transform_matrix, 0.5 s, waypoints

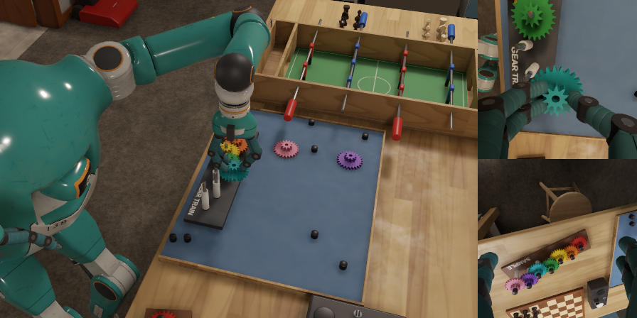R 334 -250 251, 16 23 -96, -17 96 20, 126, tips 0 -75 146, 12 74 147, -12 74 147. L 417 230 146, 0 0 -100, 94 34 0, 19, tips 0 19 146, 12 -18 147, -12 -18 147. Base. Camera 855 -462 952, -38 61 -70, 85 53 0
right matrix: -0.972 -0.169 0.162 0.334 -0.129 0.964 0.231 -0.250 -0.195 0.204 -0.959 0.251; gripper: 0.126; thumb: 0.000 -0.075 0.146; index: 0.012 0.074 0.147; middle: -0.012 0.074 0.147
left matrix: -0.336 0.942 0.001 0.417 0.942 0.336 -0.003 0.230 -0.003 0.000 -1.000 0.146; gripper: 0.019; thumb: 0.000 0.019 0.146; index: 0.012 -0.018 0.147; middle: -0.012 -0.018 0.147
base: 0.000 0.000 0.000

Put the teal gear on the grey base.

right matrix: -0.974 -0.162 0.156 0.334 -0.126 0.968 0.216 -0.250 -0.186 0.191 -0.964 0.250
left matrix: -0.336 0.942 -0.009 0.354 0.942 0.336 -0.004 0.256 -0.001 -0.010 -1.000 0.134; gripper: 0.005; thumb: 0.000 0.012 0.143; index: 0.012 -0.013 0.145; middle: -0.012 -0.013 0.145
